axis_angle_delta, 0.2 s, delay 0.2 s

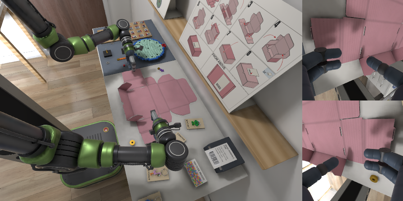R 464 -181 78, 0 51 -86, 0 -86 -51, 42, tips 0 -32 129, 12 27 129, -12 27 129. L 461 190 78, 1 -51 -86, 1 -86 51, 42, tips 0 32 130, 12 -26 129, -12 -27 130. Base. Camera 346 -415 723, 20 49 -85, 95 -32 3

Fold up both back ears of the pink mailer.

right position: 7.0 2.4 -2.0; rotation: -1.00 -0.02 0.01 13.3; gripper: 4.6; thumb: 0.0 0.0 0.0; index: 0.0 0.4 0.1; middle: 0.0 0.4 0.1
left position: 7.1 -2.3 -2.0; rotation: 1.00 0.00 0.00 13.4; gripper: 4.6; thumb: 0.0 0.0 0.0; index: 0.0 -0.5 0.1; middle: 0.0 -0.4 0.1
